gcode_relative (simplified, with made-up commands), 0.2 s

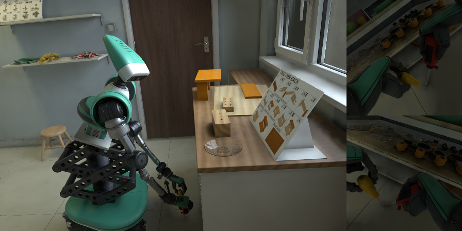R 462 -51 149, 6 43 -90, 100 -2 6, 27, tips -4 25 121, 21 58 123, 5 74 125, -12 77 121, -28 70 109. L 451 58 159, 9 -20 -97, -93 32 -16, 16, tips 15 -30 123, 24 -64 126, 5 -58 124, -10 -43 56, -22 -42 50. Base. Camera 381 -1393 1291, 5 93 -36, 99 -8 -9

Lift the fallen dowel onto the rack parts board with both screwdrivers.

T1 G91 G1 X-1.7 Y-0.5 Z0.1 A0.0 B0.0 C0.0 S12.0
T2 G91 G1 X1.4 Y0.7 Z0.0 A0.0 B0.0 C0.0 S1.0
